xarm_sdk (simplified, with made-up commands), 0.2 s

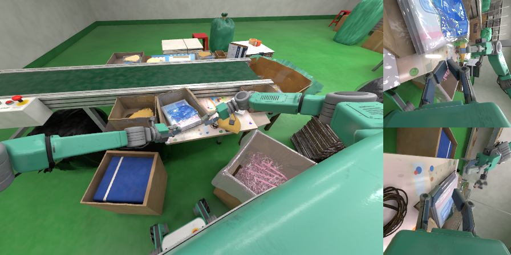R 508 -300 724, 17 87 -46, 18 44 88, 25. L 509 -149 725, 15 -88 -45, 8 -44 89, 3. Base. Head -25 50. Camera 113 -36 1233, 58 -27 -77, -42 -91 0
right.set_servo_cartesian([507.9, -299.8, 723.6, 117.7, -4.6, 166.7])
right.set_gripper_position(183)
left.set_servo_cartesian([508.9, -149.4, 725.0, 116.7, 0.0, 9.9])
left.set_gripper_position(20)
base.move(0.0, 0.0, 0.0)
head.move(-25.0, 49.9)

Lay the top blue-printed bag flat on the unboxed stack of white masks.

right.set_servo_cartesian([507.5, -302.2, 724.7, 117.8, -4.6, 166.7])
right.set_gripper_position(214)
left.set_servo_cartesian([508.5, -150.2, 725.0, 116.7, 0.1, 9.9])
left.set_gripper_position(0)
base.move(0.0, -0.1, 0.0)
